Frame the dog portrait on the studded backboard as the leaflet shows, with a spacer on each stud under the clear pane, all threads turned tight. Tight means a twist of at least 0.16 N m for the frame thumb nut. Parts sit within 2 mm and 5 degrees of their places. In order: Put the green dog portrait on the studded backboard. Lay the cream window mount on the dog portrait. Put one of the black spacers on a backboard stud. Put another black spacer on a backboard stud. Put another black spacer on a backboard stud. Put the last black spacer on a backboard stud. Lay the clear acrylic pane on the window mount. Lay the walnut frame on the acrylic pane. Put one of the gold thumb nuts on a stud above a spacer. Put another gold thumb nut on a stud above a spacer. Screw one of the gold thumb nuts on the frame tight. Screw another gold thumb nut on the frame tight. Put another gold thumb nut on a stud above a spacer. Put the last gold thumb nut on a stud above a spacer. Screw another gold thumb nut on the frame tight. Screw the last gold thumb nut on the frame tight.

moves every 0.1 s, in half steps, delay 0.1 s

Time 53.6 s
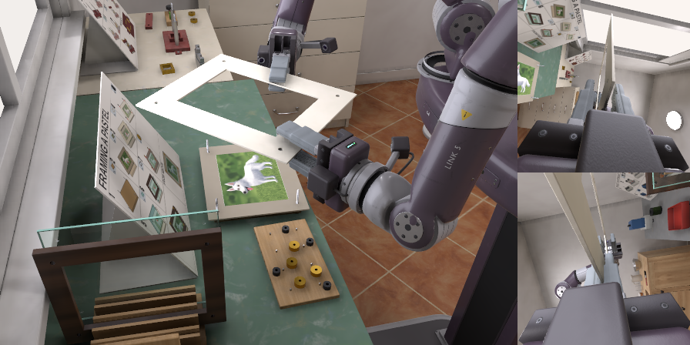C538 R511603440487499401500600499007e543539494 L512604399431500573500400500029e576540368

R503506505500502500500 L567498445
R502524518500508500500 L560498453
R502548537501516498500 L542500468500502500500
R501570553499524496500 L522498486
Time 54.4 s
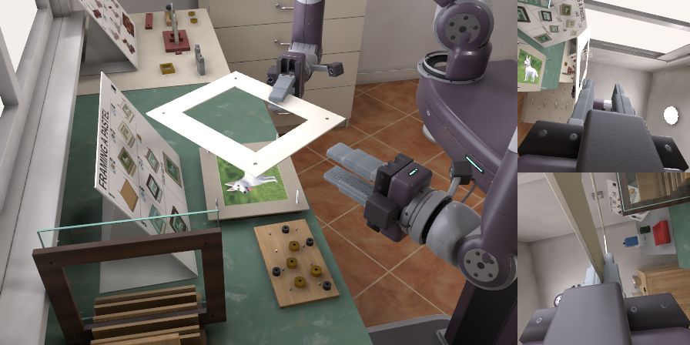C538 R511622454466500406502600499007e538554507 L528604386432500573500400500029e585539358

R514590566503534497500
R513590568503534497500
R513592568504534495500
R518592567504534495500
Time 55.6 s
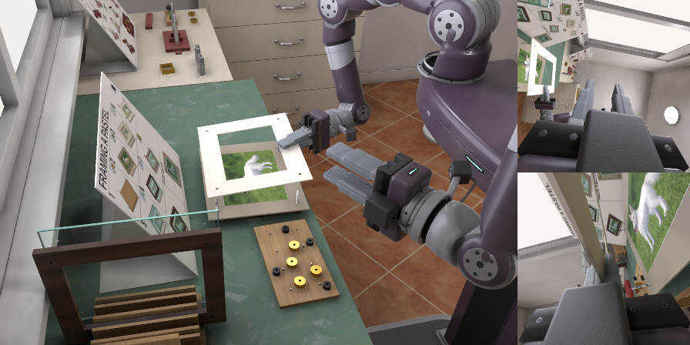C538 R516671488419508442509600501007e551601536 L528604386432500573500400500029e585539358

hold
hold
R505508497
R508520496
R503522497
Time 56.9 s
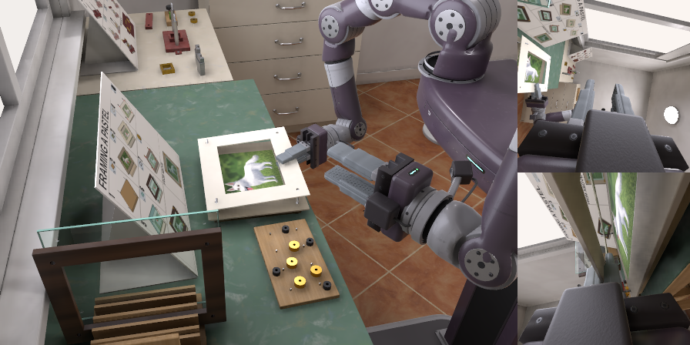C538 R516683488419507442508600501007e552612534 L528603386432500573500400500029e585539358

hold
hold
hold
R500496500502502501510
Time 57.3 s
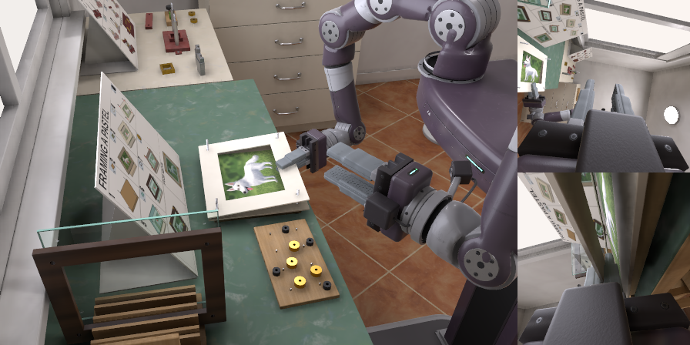C538 R516686488419508442509600501007e552615534 L528603386432500573500400500029e585539358

R500496500502502501507
R503498499
hold
R512498502
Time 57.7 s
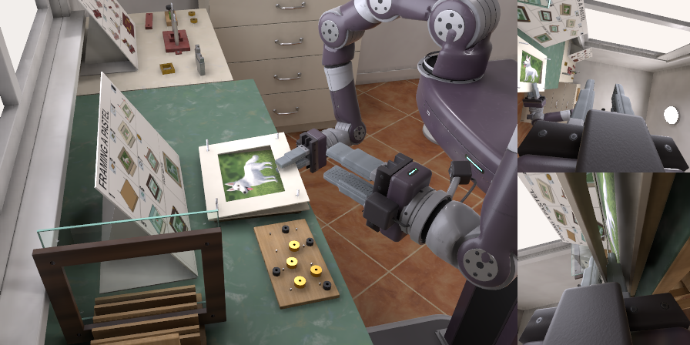C538 R516686488419509442509600502014e552614534 L528604386432500573500400500029e585539358

R530498510
R545498517
R552498522
R550490521
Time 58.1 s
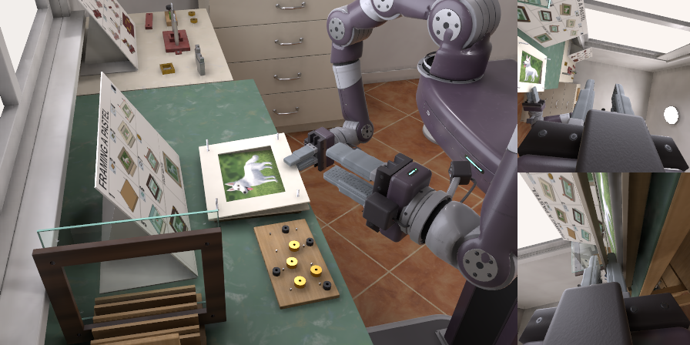C538 R522686490418508443509600501014e558615538 L528604386432500573500400500029e585539358

R547474518
R539460509503496497500
R532450500511494491500
R526466486523490480500
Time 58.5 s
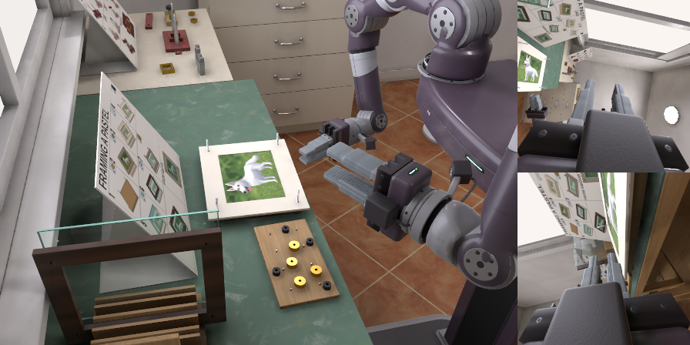C538 R531680493419511442511599503014e568611546 L528603386432500573500400500029e585539358

R526500473537484470500
R525526468546478465500
R525536475550476464500
R522536478550476464509
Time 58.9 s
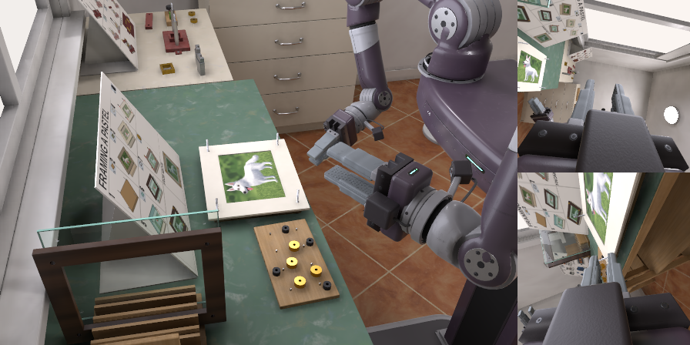C538 R536680489429538441526592527014e565594545 L528603386432500573500400500029e584539358

R520534477549476466500
R516524482539482473500
R509510492522490486500e474470451
Re508482469 Le501502503
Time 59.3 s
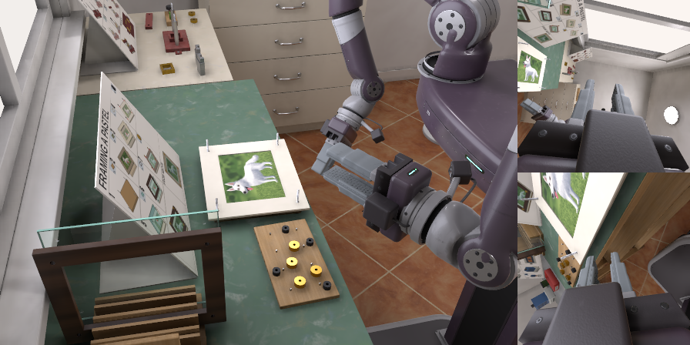C538 R540687485451571449538570560023e551582533 L528604386432500573500400500029e585539358

Re523486476 Le500500500
Re525488477 Le496498499
Re525490475 Le495500496
R502502494506496494500e511482460
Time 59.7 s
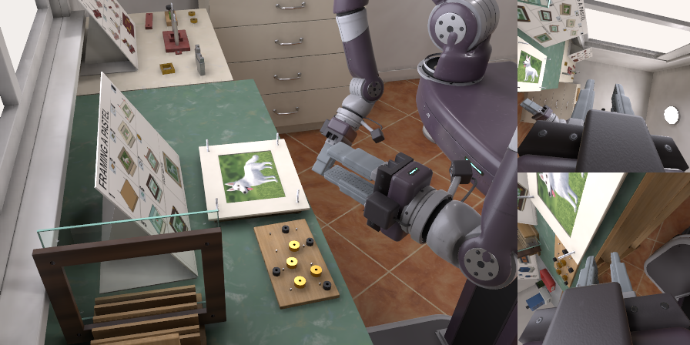C538 R540688485453573451539567563023e554579527 L528603386432500573500400500029e585539358

R506510483525488481500
R507514473542482470500
R510510465551478467500
R510506465554478470500
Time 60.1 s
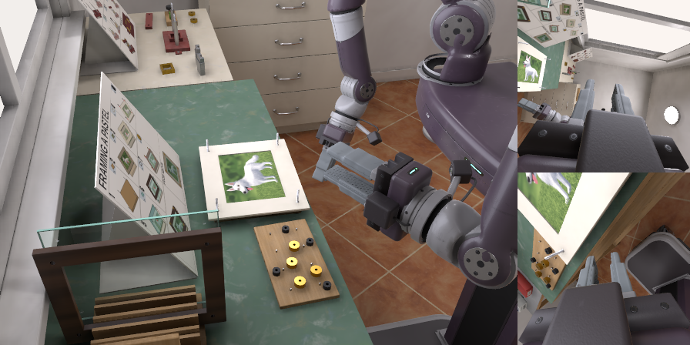C538 R541690482465585461541551575023e551572511 L528603386432500573500400500029e584539358

R508500471556478472500
R506494462549474472500
R510486434537468466500
R510480408525466464500
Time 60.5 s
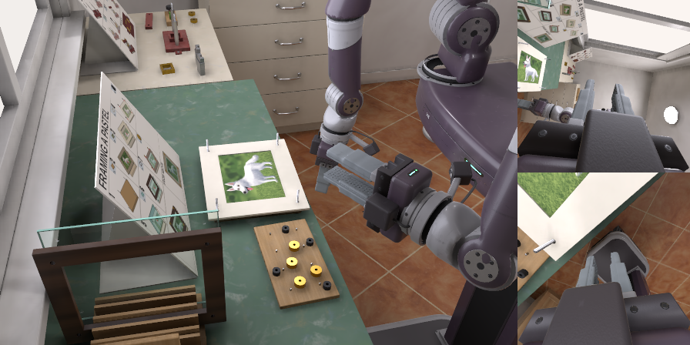C538 R542690476489599493532510594023e550564480 L528604386432500573500400500029e585539358

R503472396517464470500
R493472396506464477500
R471478399495466484500
R441488419489470490500
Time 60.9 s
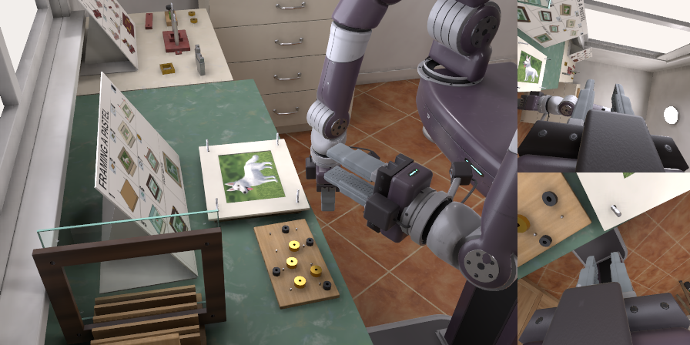C538 R542685456510599507507492599023e553561460 L528604386432500573500400500029e584539358

R412500456489474496500
R403508488490480499500
R417508502494486500500
R444506504496492501500
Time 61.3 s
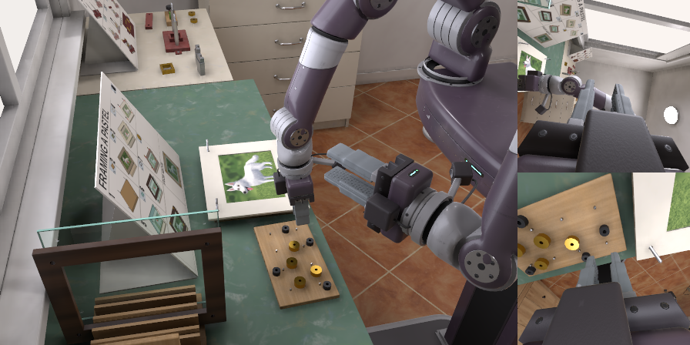C538 R525685444515599503486499599023e547566456 L528604386432500573500400500029e585539358

R473502506
hold
hold
hold
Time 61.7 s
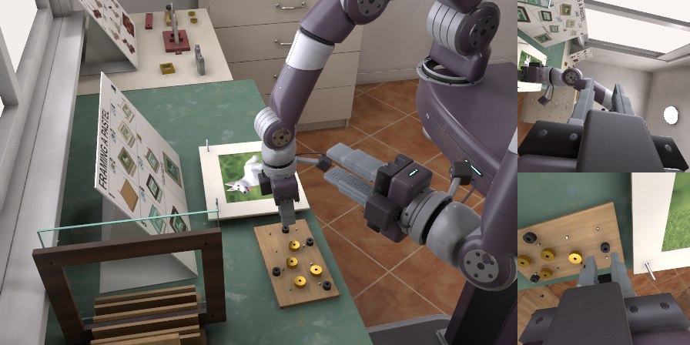C538 R519685444514599502484501599023e544569457 L528604386432500573500400500029e585538358

hold
hold
R499500502
hold
hold
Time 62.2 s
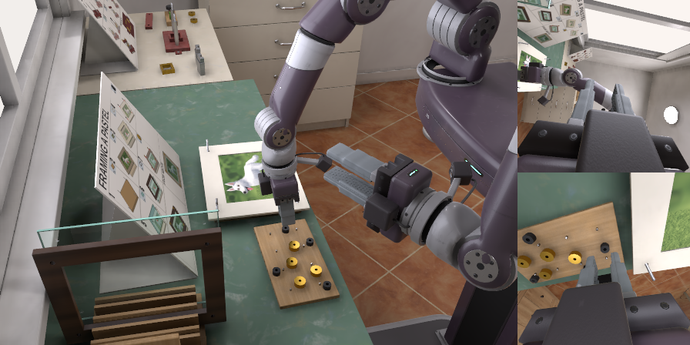C538 R519685444514599502484500599023e543569458 L528604386432500573500400500029e585539358

R503518505
R504536508501502503500 L501502504498500499500
R504544506 L496524513489498496500
R503536503 L487548525478496490500
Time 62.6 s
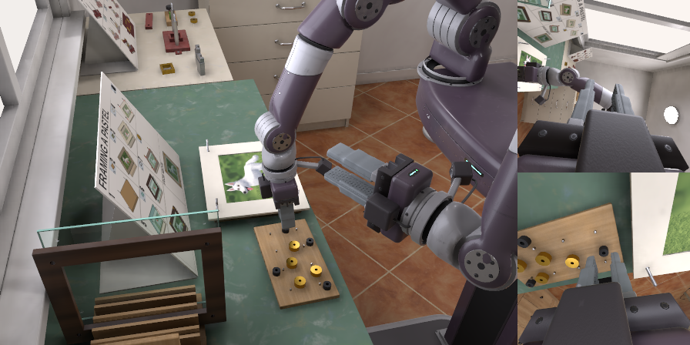C538 R519689445514599502485500599023e542572457 L528604386432500573500400500029e585539358

R502522501 L481574538466494482500
L479586544461492478500
L487560532472494484500
hold
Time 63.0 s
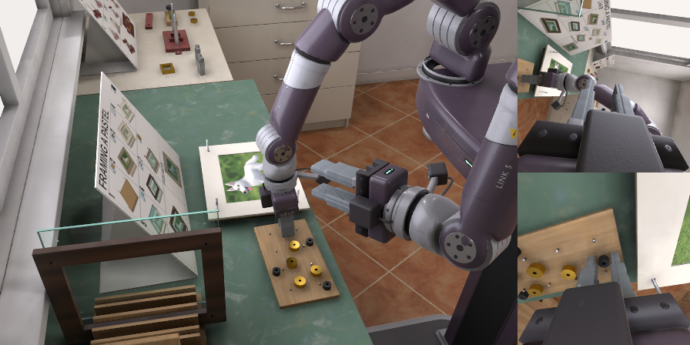C538 R519695445513599502485500599023e541576457 L524618392430522568489403521029e581539364

L504502501
R502498501500500500477 L502504501498500499494
L492538516482496490500
R499496502 L482580536463492479500
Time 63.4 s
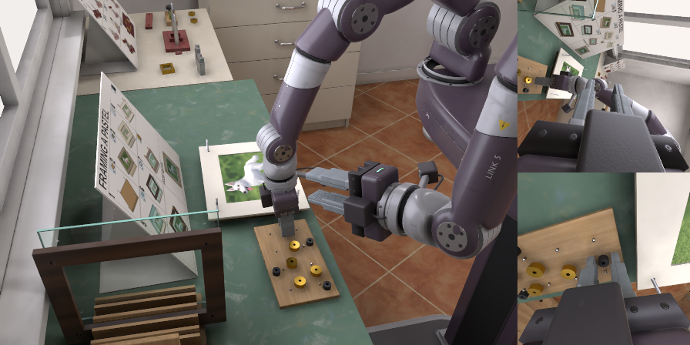C538 R519695445513599502485500599023e542576457 L523621394430528566486404526027e580539365

R501476503 L480604546451492475500
R501452503498502499500 L485608545448494472500
R501428503499508497500 L490608541444494471500
R499412508499516497500 L493608540444492471500
